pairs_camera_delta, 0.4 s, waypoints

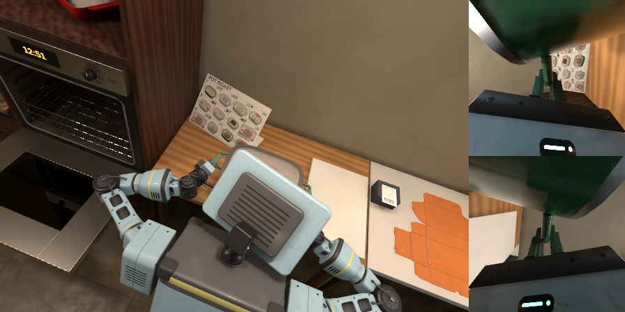R 314 159 1197, 14 -70 71, -25 -71 -65, 13. L -72 7 1241, 51 -55 66, -53 41 74, 12. Base. Camera 2081, 15 -62 -77

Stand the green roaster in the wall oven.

R: position x=-3 y=-4 z=-11 rotation rx=+1.5 ry=+0.5 rz=-0.2 grip=-13 | L: position x=-3 y=-4 z=-10 rotation rx=+1.3 ry=+0.8 rz=-0.3 grip=-12 | base forward=-30 left=+39 turn_left=+0.2
